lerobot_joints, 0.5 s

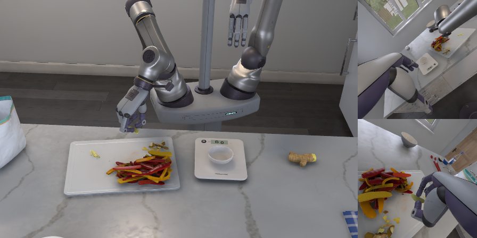R joints 0 16 106 -66 55 95, 519 -424 103, 0 2 -100, 51 -86 -1, 0, tips 18 37 113, 24 64 114, 5 32 82, -11 29 72. L joints -66 7 93 -34 72 46, 321 -16 325, 0 0 -100, -92 39 0, 106, tips 17 12 136, 28 -115 137, 5 -116 138, -18 -116 134. Camera 1771 -613 979, -81 22 -55, 25 97 2
{"right_j1.pos": 0.4, "right_j2.pos": 16.0, "right_j3.pos": 105.8, "right_j4.pos": -66.0, "right_j5.pos": 55.0, "right_j6.pos": 94.6, "right_grip.pos": 0, "right_thumb_x.pos": 17.5, "right_thumb_y.pos": 36.7, "right_thumb_z.pos": 112.6, "right_index_x.pos": 24.2, "right_index_y.pos": 63.7, "right_index_z.pos": 114.5, "right_middle_x.pos": 5.5, "right_middle_y.pos": 32.1, "right_middle_z.pos": 81.8, "right_ring_x.pos": -11.1, "right_ring_y.pos": 28.7, "right_ring_z.pos": 72.1, "left_j1.pos": -66.1, "left_j2.pos": 7.3, "left_j3.pos": 92.6, "left_j4.pos": -33.9, "left_j5.pos": 71.7, "left_j6.pos": 45.7, "left_grip.pos": 100, "left_thumb_x.pos": 16.5, "left_thumb_y.pos": 12.1, "left_thumb_z.pos": 135.8, "left_index_x.pos": 28.4, "left_index_y.pos": -114.9, "left_index_z.pos": 137.3, "left_middle_x.pos": 5.5, "left_middle_y.pos": -115.6, "left_middle_z.pos": 137.8, "left_ring_x.pos": -17.6, "left_ring_y.pos": -116.0, "left_ring_z.pos": 133.8}

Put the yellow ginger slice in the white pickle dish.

{"right_j1.pos": -12.0, "right_j2.pos": 24.3, "right_j3.pos": 97.0, "right_j4.pos": -59.6, "right_j5.pos": 62.4, "right_j6.pos": 95.1, "right_grip.pos": 0, "right_thumb_x.pos": 18.2, "right_thumb_y.pos": 37.5, "right_thumb_z.pos": 111.6, "right_index_x.pos": 24.2, "right_index_y.pos": 58.7, "right_index_z.pos": 111.5, "right_middle_x.pos": 5.5, "right_middle_y.pos": 32.0, "right_middle_z.pos": 81.6, "right_ring_x.pos": -10.9, "right_ring_y.pos": 28.2, "right_ring_z.pos": 72.6, "left_j1.pos": -66.1, "left_j2.pos": 7.2, "left_j3.pos": 92.7, "left_j4.pos": -33.9, "left_j5.pos": 71.6, "left_j6.pos": 45.7, "left_grip.pos": 100, "left_thumb_x.pos": 16.5, "left_thumb_y.pos": 12.1, "left_thumb_z.pos": 135.8, "left_index_x.pos": 28.4, "left_index_y.pos": -114.9, "left_index_z.pos": 137.3, "left_middle_x.pos": 5.5, "left_middle_y.pos": -115.6, "left_middle_z.pos": 137.8, "left_ring_x.pos": -17.6, "left_ring_y.pos": -116.0, "left_ring_z.pos": 133.8}
